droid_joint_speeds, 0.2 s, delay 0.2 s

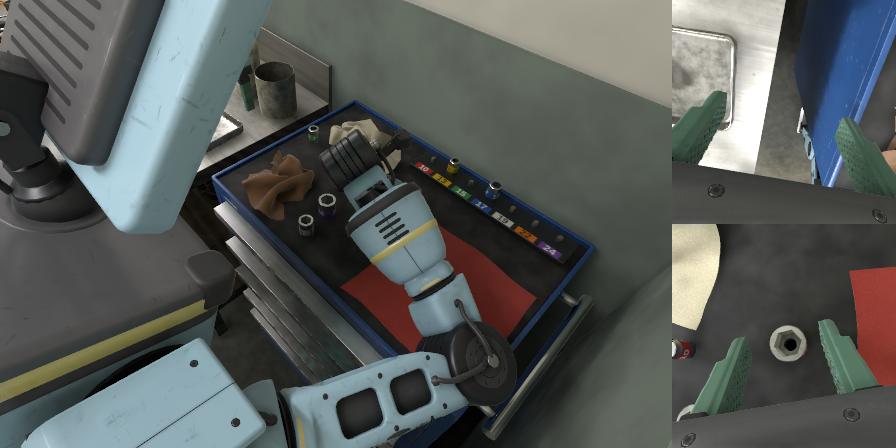R joints 96 26 -63 114 49 -100 64, 538 -78 216, 55 9 -83, 15 -99 -1, 55. L joints 111 59 -69 98 89 -106 36, 507 361 243, 5 0 -100, -4 -100 0, 88. Torso joints 436. Base. Camera 117 -381 761, 44 45 -78, 73 -69 1

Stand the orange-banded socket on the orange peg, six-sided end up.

[-0.02, 0.01, -0.01, 0.00, -0.02, 0.02, 0.00, 0.50, 0.00, 0.00, 0.00, 0.00, 0.00, 0.00, 0.00, 0.20, 0.000, 0.000, 0.000, 0.00]
